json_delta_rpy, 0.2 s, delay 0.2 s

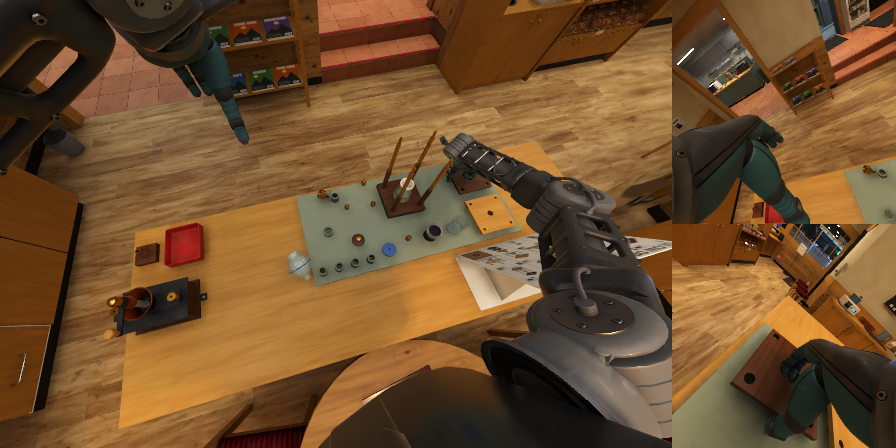R 405 -728 33, -8 2 -100, -28 -96 0, 68, tips 15 5 124, 23 88 125, 7 89 125, -10 40 66. L 531 -39 564, 0 0 -100, -100 0 0, 96, tips 15 12 123, 21 -106 124, 4 -106 125, -13 -107 122. Head -31 67. Camera 210 -30 797, 33 -20 -92, -52 -86 0

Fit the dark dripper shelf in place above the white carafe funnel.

{"right": {"grip": 0.59, "thumb": {"thumb_x": 0.0, "thumb_y": 5.9, "thumb_z": 0.0}, "index": {"index_x": 0.0, "index_y": -6.2, "index_z": 0.0}, "middle": {"middle_x": 0.0, "middle_y": -5.2, "middle_z": 0.0}}}
